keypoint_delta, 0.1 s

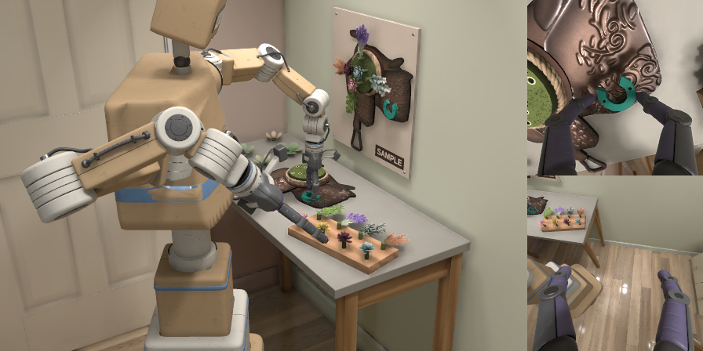R 39 572 1043, 54 74 40, 58 1 -81, 126, tips 0 -74 146, 0 74 147. L 129 951 1938, -5 100 0, 13 0 -99, 61, tips 0 40 146, 0 -38 146. Base. Camera 983, -1 42 91, 100 3 0

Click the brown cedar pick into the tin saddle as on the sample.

R500500500500500500500500500 L500500500500499496499499505t500502500i500498500 B500500500
